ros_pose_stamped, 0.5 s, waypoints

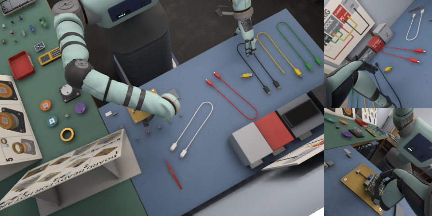R 524 -120 39, 6 -16 -98, -100 -1 -6, 0, tips 15 34 90, 19 41 91, 5 38 53. L 492 306 103, -1 0 -100, -100 0 1, 81, tips 13 10 103, 18 -89 104, 3 -90 105. Base. Camera 846 -131 1000, -29 5 -95, 46 88 -10
right_pose: {position: {x: 0.5235, y: -0.1200, z: 0.0389}, orientation: {x: 0.705, y: -0.704, z: 0.080, w: 0.035}}
right_gripper: {position: 0.0000}
right_thumb: {thumb_x: 0.0146, thumb_y: 0.0337, thumb_z: 0.0899}
right_index: {index_x: 0.0188, index_y: 0.0406, index_z: 0.0906}
right_middle: {middle_x: 0.0055, middle_y: 0.0378, middle_z: 0.0527}
left_pose: {position: {x: 0.4921, y: 0.3056, z: 0.1033}, orientation: {x: 0.708, y: -0.707, z: -0.002, w: 0.002}}
left_gripper: {position: 0.0806}
left_thumb: {thumb_x: 0.0127, thumb_y: 0.0103, thumb_z: 0.1033}
left_index: {index_x: 0.0178, index_y: -0.0890, index_z: 0.1043}
left_middle: {middle_x: 0.0034, middle_y: -0.0895, middle_z: 0.1052}
base: {forward: 0.0000, left: 0.0000, turn_left: 0.000}

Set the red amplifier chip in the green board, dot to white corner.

right_pose: {position: {x: 0.5214, y: -0.1161, z: 0.0264}, orientation: {x: 0.704, y: -0.705, z: 0.086, w: -0.015}}
right_gripper: {position: 0.0006}
right_thumb: {thumb_x: 0.0156, thumb_y: 0.0388, thumb_z: 0.0871}
right_index: {index_x: 0.0171, index_y: 0.0359, index_z: 0.0877}
right_middle: {middle_x: 0.0055, middle_y: 0.0379, middle_z: 0.0522}
left_pose: {position: {x: 0.4920, y: 0.3050, z: 0.1033}, orientation: {x: 0.707, y: -0.707, z: -0.001, w: 0.000}}
base: {forward: 0.0001, left: -0.0001, turn_left: 0.000}
